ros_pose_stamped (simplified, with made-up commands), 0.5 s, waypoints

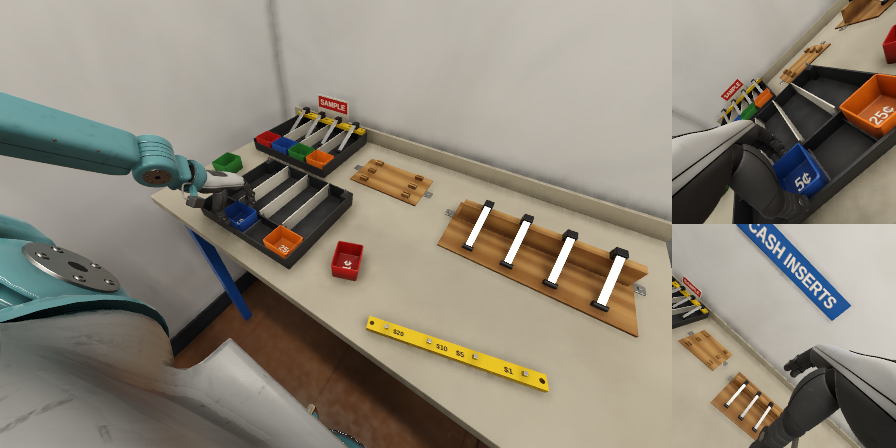R 512 12 487, 0 0 -100, 100 0 0, 96, tips 15 -12 123, 21 106 124, 4 106 125. L 371 512 50, 1 0 -100, -100 -3 -1, 54, tips 15 -10 124, 21 -79 125, 4 -80 125. Base. Camera 139 47 488, 56 40 -72, 58 -81 0
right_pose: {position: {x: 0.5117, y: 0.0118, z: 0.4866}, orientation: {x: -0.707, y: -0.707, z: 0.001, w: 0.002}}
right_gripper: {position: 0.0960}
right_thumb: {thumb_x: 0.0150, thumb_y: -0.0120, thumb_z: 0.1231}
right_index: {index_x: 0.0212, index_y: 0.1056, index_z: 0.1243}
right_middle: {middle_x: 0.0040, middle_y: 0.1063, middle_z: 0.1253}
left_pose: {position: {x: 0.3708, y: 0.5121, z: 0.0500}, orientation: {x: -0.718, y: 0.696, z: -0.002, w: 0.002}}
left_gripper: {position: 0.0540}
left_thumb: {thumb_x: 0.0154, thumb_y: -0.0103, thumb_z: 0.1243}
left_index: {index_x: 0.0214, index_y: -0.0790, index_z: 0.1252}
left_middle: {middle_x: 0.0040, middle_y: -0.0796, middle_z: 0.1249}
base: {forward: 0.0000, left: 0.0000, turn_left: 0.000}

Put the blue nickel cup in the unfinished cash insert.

right_pose: {position: {x: 0.5115, y: 0.0124, z: 0.4869}, orientation: {x: -0.707, y: -0.707, z: 0.000, w: 0.000}}
left_pose: {position: {x: 0.3703, y: 0.5121, z: 0.0483}, orientation: {x: -0.715, y: 0.699, z: 0.000, w: 0.000}}
left_gripper: {position: 0.0602}
left_thumb: {thumb_x: 0.0155, thumb_y: -0.0068, thumb_z: 0.1244}
left_index: {index_x: 0.0213, index_y: -0.0826, index_z: 0.1254}
left_middle: {middle_x: 0.0041, middle_y: -0.0830, middle_z: 0.1248}
